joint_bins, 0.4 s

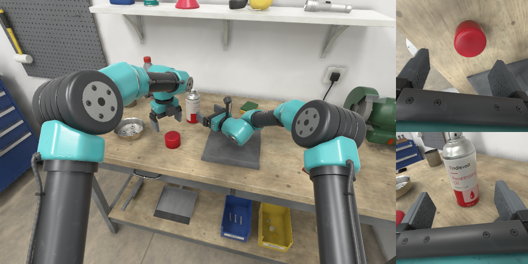R joints -1 56 75 120 43 27, 840 -35 100, 77 64 0, 64 -77 0, 94. L joints -17 46 74 -21 67 66, 731 132 124, 1 0 -100, 65 -76 1, 94. Camera 56 1 613, 78 1 -62, 1 -100 0

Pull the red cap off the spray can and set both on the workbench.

130 122 137 129 131 125 255 128 123 131 128 130 127 254
